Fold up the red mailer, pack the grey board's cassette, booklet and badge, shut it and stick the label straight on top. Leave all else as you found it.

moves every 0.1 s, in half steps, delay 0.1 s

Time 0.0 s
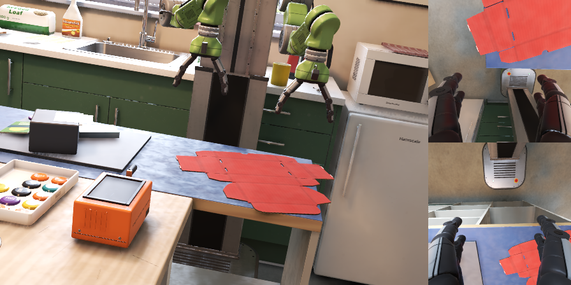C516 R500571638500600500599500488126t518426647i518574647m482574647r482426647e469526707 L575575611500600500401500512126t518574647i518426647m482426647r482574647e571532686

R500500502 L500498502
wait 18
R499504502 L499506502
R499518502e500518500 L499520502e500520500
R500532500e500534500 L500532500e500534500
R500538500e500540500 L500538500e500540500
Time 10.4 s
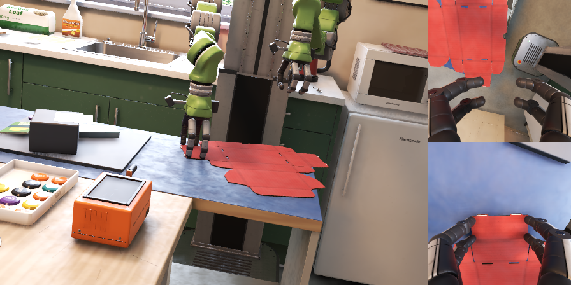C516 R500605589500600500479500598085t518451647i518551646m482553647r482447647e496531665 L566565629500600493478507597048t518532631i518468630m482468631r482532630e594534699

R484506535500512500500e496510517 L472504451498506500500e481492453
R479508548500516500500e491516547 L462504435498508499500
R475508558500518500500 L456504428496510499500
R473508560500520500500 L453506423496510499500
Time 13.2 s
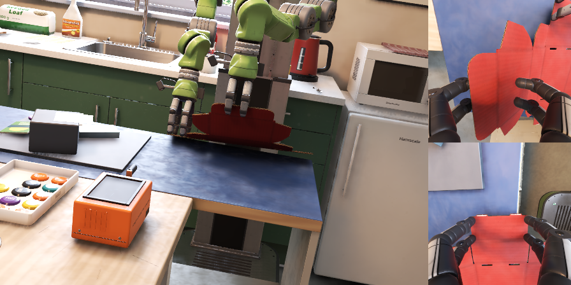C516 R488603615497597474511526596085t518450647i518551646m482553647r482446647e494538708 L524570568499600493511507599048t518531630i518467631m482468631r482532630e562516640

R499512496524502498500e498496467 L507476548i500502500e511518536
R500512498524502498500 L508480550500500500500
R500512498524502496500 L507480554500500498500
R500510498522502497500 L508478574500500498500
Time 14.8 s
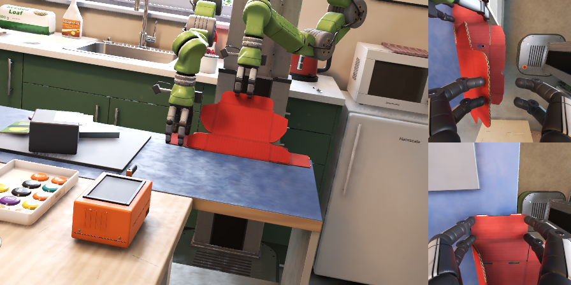C516 R488605614500600500511500599084t518450647i518551646m482553647r482447647e493536690 L533579640499599486511514598047t518531630i518469630m482468631r482532630e593535695

L496454456
L491432422504500501500
L491438412e444470437
L490448406504500499500e444472429
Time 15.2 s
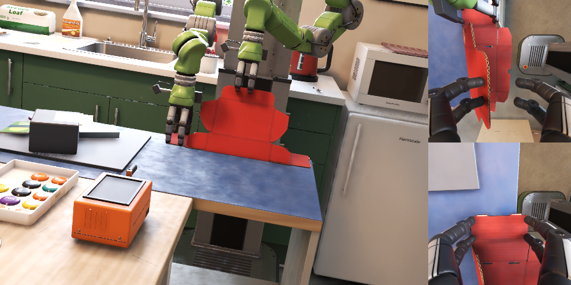C516 R488605614500600500512500599084t518450647i518551646m482553647r482447647e493536690 L531568626498599488511512599046t518531630i518469630m482468631r482532630e584529686

L489458402504500499500e446472422
L488466400504500499500e452472419
L488470400i500499500
L489468402500500500500
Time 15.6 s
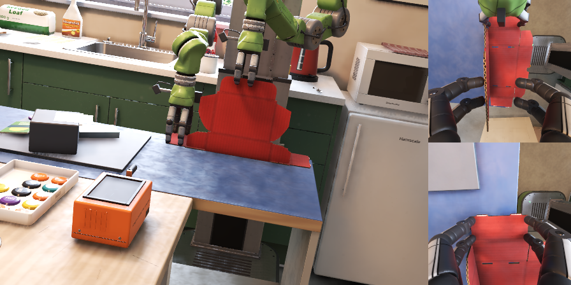C516 R488605614500600500512500599084t518450647i518551646m482553647r482447647e493536690 L529560604499600492511508599046t518531630i518469630m482468631r482532630e572523668

L491466410
L493478446
L498492482
hold
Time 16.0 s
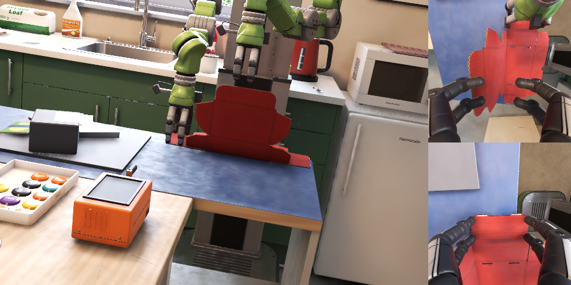C516 R488605613500600500512500599084t518451647i518551646m482553647r482447647e493536691 L527555591500600492511508599047t518531630i518468630m482468631r482532630e568517658

hold
hold
L500500502
L501500504
hold
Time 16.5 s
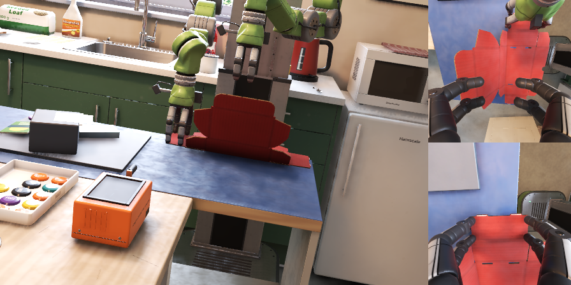C516 R488605613500600500512500599084t518450647i518551646m482553647r482447647e493536690 L527555592499600492511509599047t518531630i518468630m482468631r482532630e568518658

hold
hold
R501502504t500507500i500489500m500488500r500513500 L516500525
R503498505500504500500t500499500i500499500m500499500r500499500 L534502549
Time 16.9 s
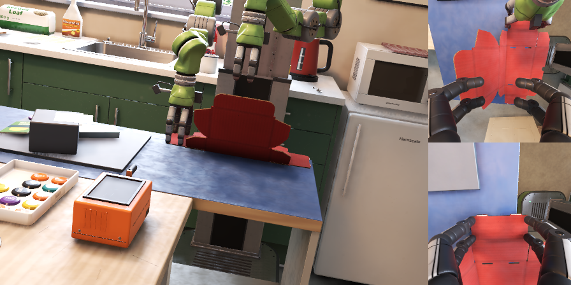C516 R488605613500600500512500599085t518451647i518551646m482553647r482447647e493536690 L529555594499600491511509599047t518531630i518468630m482468631r482532630e569518660

R509488510496528501500i500501500m500501500 L546508563
R518478514494554499500t500498500i500502500m500502500r500498500 L547516569
R525472510491564498500t500495500i500505500m500505500r500496500 L543536568492500502500
R528476504491566498500t500493500i500506500m500505500r500496500 L535554561484500502500
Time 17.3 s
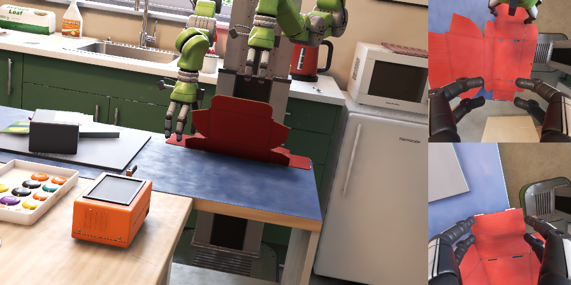C516 R491601615500600496544504590088t518448647i518552647m482554647r482445647e494537695 L538560607498599488511512599047t518531630i518468630m482468631r482532630e579525675

R528484495493568498500i500505500m500503500 L528566555482500500500
R526490490493568496500r500499500 L524574550482500500500
R527494485492566494500 L521576546482500502500
R529496483492566494500 L522576548480500503500
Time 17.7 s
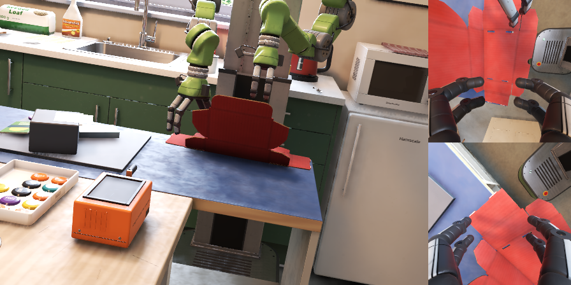C516 R497598613499600490582507557098t518443647i518557647m482557647r482442647e495539696 L543575618497597474511526596047t518531630i518468630m482468631r482532630e590537692

R529496483492566494500 L522574550480500503500
R529498485492566494500 L522574548480500503500
R527500485490566494500 L520576542482500502500
R525506486492562494500 L517578535484502502500
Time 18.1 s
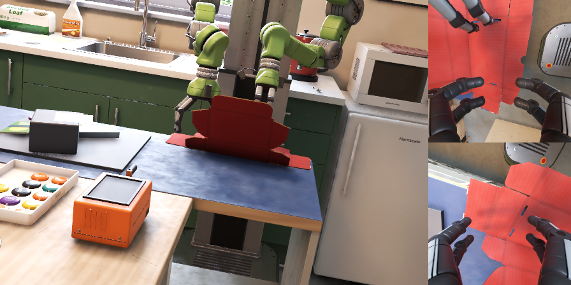C516 R503598609497599485599505510098t518443647i518557647m482557647r482442647e496541694 L548592627495592460510540591047t518531630i518468630m482468631r482532630e604542707

R521520487495544495500 L510576522
R518534488498522499500 L503572512
R511538493 L499560504
R503534497 L499544502
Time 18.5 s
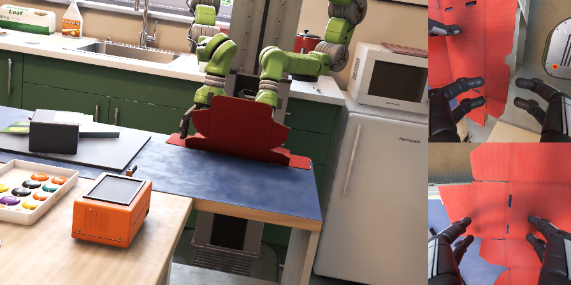C516 R508603605496599484599503488098t518443647i518556646m482557647r482442647e497543692 L549607630495590457511543590047t518531630i518468630m482468631r482532630e608544710

R497530505 L500524502
Ri500502502
hold
L499500494
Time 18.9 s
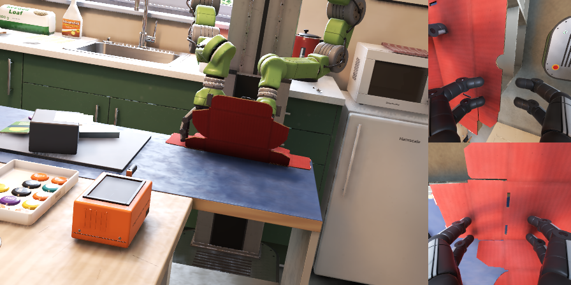C516 R508604605498599483599500489098t518443647i518556645m482557647r482442647e497543691 L550610631495590457511544589047t518531630i518468630m482468631r482532630e608544710

R497526505 L498500490500500500500
Rt500500499i500503503 L500500467500504500500
L501496446500508500500
Ri500504503 L500478459
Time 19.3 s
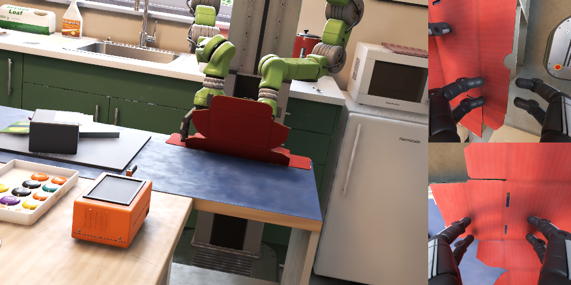C516 R508604605499599483599500489098t518443646i518556646m482557647r482442647e497544691 L550610625493590457514544589047t518531630i518468630m482468631r482532630e604545708

Ri500504502 L499458480
R499526504500502508500t500500501 L499448480
Rt500499501i500504501 L496444466t500499500r500498500
L492454449
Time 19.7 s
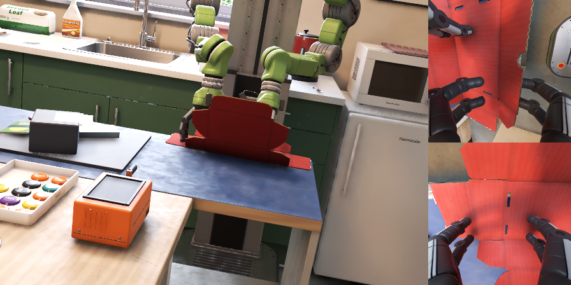C516 R508603605499599483599499488098t518443646i518557647m482557647r482442647e497544691 L549600620493590457514544589050t518534631i518468630m482468631r482534631e602544706

L489468437t500497499e463508457
Ri500505501e501498506 L488488435r500496499e463512456
L490504441t500496498
Ri500505500 L492512457t500495499r500496499
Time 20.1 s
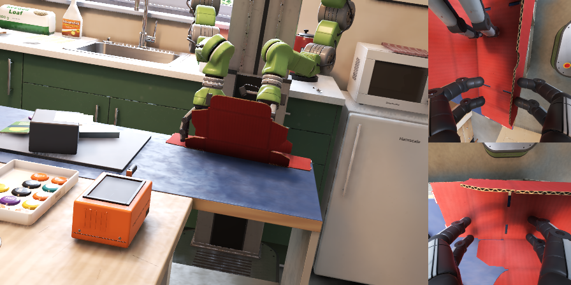C516 R508603605499598483599499488098t518443647i518557647m482557647r482442647e497543691 L547597608493590457514543589050t518534631i518468630m482468631r482533631e595546698

L496510476
L501498504504500499500t500496499r500496499
L505490530508500498500
L507492546508500500500r500499499
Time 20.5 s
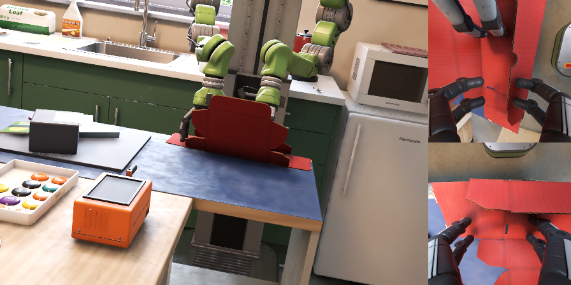C516 R507603605498599483599500488099t518443647i518558647m482557647r482442647e497543691 L547597609493591460515541590046t518530630i518468630m482468631r482530630e594546697

L509494547508500500500
L516470523506500501500t500499500r500502500
Rt500498500 L524450496507500502500t500500501r500502501
L527462485512502514500t500501501r500502501
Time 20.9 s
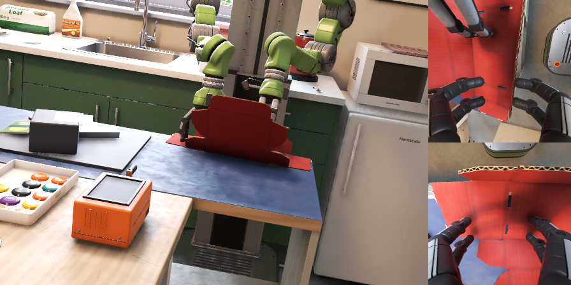C516 R507603605498599483599500488099t518443647i518558647m482557647r482442647e497543691 L551590614492593464515537592045t518529630i518468630m482468631r482530630e596543701

L527488483516506525500t500502501
L530498478517508529500
L536502477517508529500
L539502474517508529500t500501500
